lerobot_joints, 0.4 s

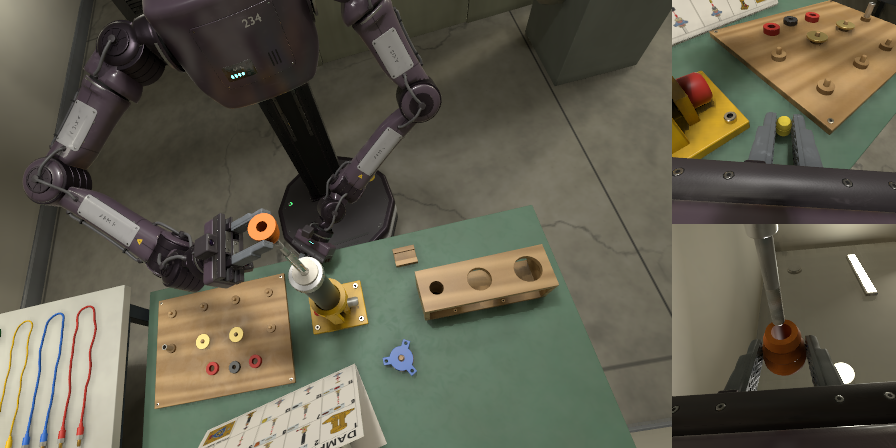R joints 68 52 -90 97 38 42 94, 540 -39 1235, 11 88 46, -99 13 0, 42. L joints 32 22 -98 78 23 -10 -134, 441 -111 737, 57 -70 -43, -77 -63 0, 15. Torso joints 765. Base. Camera 820 118 1745, -44 -8 -89, 25 94 -21
{"right_j1.pos": 68.3, "right_j2.pos": 52.4, "right_j3.pos": -89.6, "right_j4.pos": 97.4, "right_j5.pos": 38.5, "right_j6.pos": 42.0, "right_j7.pos": 93.6, "right_grip.pos": 38, "left_j1.pos": 32.3, "left_j2.pos": 21.7, "left_j3.pos": -98.2, "left_j4.pos": 77.6, "left_j5.pos": 22.7, "left_j6.pos": -9.9, "left_j7.pos": -133.5, "left_grip.pos": 14, "t1.pos": 764.9, "forward.pos": 0.0, "left.pos": 0.0, "turn_left.pos": 0.0}

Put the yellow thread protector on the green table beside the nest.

{"right_j1.pos": 68.3, "right_j2.pos": 52.3, "right_j3.pos": -89.6, "right_j4.pos": 97.4, "right_j5.pos": 38.3, "right_j6.pos": 41.7, "right_j7.pos": 93.4, "right_grip.pos": 30, "left_j1.pos": 31.5, "left_j2.pos": 19.5, "left_j3.pos": -98.3, "left_j4.pos": 73.3, "left_j5.pos": 23.0, "left_j6.pos": -8.0, "left_j7.pos": -133.0, "left_grip.pos": 0, "t1.pos": 765.0, "forward.pos": 0.0, "left.pos": 0.2, "turn_left.pos": 0.0}
